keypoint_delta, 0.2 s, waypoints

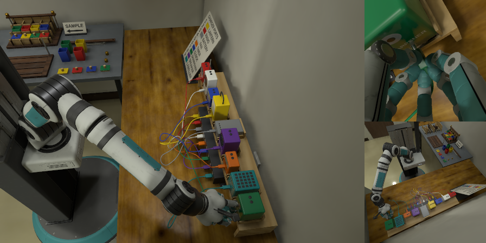R 151 803 264, 62 78 11, -77 63 -12, 9, tips 0 -20 144, 12 -3 147, 5 7 147, -6 6 146, -11 -3 148. Base. Camera 906, 1 78 63, 100 -1 0

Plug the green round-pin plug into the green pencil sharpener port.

R506495501489512496501500498t500501499i487503493m493490494r508491494l515505491 B500500500
